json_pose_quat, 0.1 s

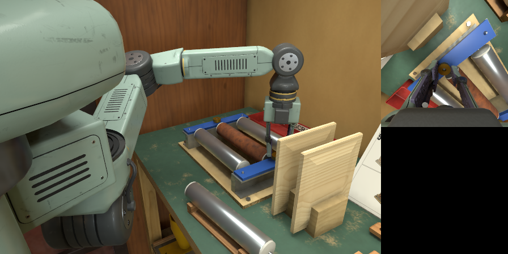R 717 -65 96, 0 0 -100, -46 89 0, 28. Base. Camera 104 -343 477, 65 64 -42, 68 -73 -6
{"arm": {"position": [0.717, -0.065, 0.096], "rotation": [0.002, 0.239, -0.971, -0.001], "gripper": 0.028}, "base": [0.000, 0.000, 0.000]}

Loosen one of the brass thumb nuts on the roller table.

{"arm": {"rotation": [0.002, 0.476, -0.879, -0.001], "gripper": 0.000}}
